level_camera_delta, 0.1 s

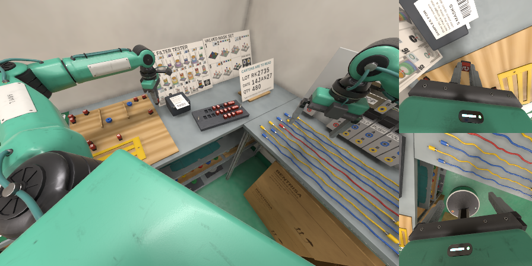R 373 330 293, 0 100 0, 87 0 -49, 110. L -229 435 580, -1 100 -1, -8 -1 -100, 19. Base. Head 29 51. Camera 562, 0 78 63, 100 0 0

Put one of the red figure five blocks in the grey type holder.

R500500500500500500500 L562499505501488500481 B500500500
